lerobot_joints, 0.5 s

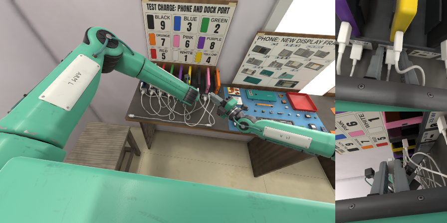R joints 60 55 -97 105 -88 -28 -117, 628 -151 117, 72 70 0, 0 0 -100, 11. L joints 93 3 -130 85 -136 55 -68, 693 -32 31, 68 -1 -74, -2 -100 0, 25. Torso joints 648. Base. Camera 128 8 629, 58 8 -81, 14 -99 0
{"right_j1.pos": 60.2, "right_j2.pos": 54.8, "right_j3.pos": -97.3, "right_j4.pos": 105.2, "right_j5.pos": -87.5, "right_j6.pos": -28.0, "right_j7.pos": -116.6, "right_grip.pos": 10, "left_j1.pos": 93.1, "left_j2.pos": 2.5, "left_j3.pos": -129.6, "left_j4.pos": 84.8, "left_j5.pos": -136.1, "left_j6.pos": 54.6, "left_j7.pos": -68.2, "left_grip.pos": 22, "t1.pos": 647.8, "forward.pos": 0.0, "left.pos": 0.0, "turn_left.pos": 0.0}

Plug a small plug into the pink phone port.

{"right_j1.pos": 60.8, "right_j2.pos": 52.9, "right_j3.pos": -97.8, "right_j4.pos": 100.1, "right_j5.pos": -92.9, "right_j6.pos": -28.2, "right_j7.pos": -109.8, "right_grip.pos": 0, "left_j1.pos": 95.9, "left_j2.pos": 3.8, "left_j3.pos": -128.7, "left_j4.pos": 90.6, "left_j5.pos": -135.6, "left_j6.pos": 57.6, "left_j7.pos": -66.6, "left_grip.pos": 22, "t1.pos": 647.9, "forward.pos": -0.1, "left.pos": 0.0, "turn_left.pos": 0.0}
